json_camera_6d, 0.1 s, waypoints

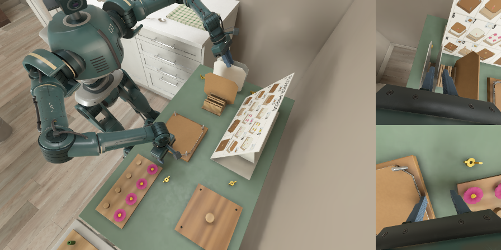R -99 135 862, 1 52 85, -50 74 -45, 58. L 208 -308 948, 50 66 55, -51 74 -43, 20. Base. Camera 1680, -1 -52 -85
{"right": {"position": [-0.099, 0.135, 0.862], "rotation": [0.865, 0.424, -0.269, -0.502, 0.741, -0.447], "gripper": 0.058}, "left": {"position": [0.208, -0.308, 0.948], "rotation": [0.699, 0.064, -0.713, -0.509, 0.744, -0.432], "gripper": 0.020}, "base": [0.000, 0.000, 0.000]}

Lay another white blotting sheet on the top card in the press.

{"right": {"position": [-0.099, 0.135, 0.861], "rotation": [0.861, 0.432, -0.269, -0.508, 0.737, -0.445], "gripper": 0.058}, "left": {"position": [0.212, -0.302, 0.954], "rotation": [0.698, 0.065, -0.713, -0.509, 0.746, -0.430], "gripper": 0.020}, "base": [0.000, 0.000, 0.000]}
